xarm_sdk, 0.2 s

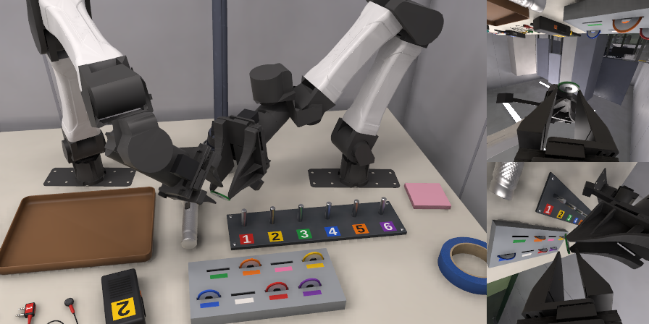R 301 5 154, -15 76 -64, -71 36 60, 27. L 280 21 143, 84 -53 -12, 54 84 8, 36. Camera 878 66 627, -81 -2 -58, -2 100 -1
right.set_servo_cartesian([301.3, 4.6, 154.5, 136.5, 28.9, -141.7])
right.set_gripper_position(303)
left.set_servo_cartesian([279.9, 20.6, 142.9, 144.3, 81.7, 111.9])
left.set_gripper_position(403)

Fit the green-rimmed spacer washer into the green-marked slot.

right.set_servo_cartesian([297.3, 6.7, 149.9, 136.4, 29.3, -142.0])
left.set_servo_cartesian([279.9, 20.6, 143.0, 144.3, 81.7, 111.9])
left.set_gripper_position(350)
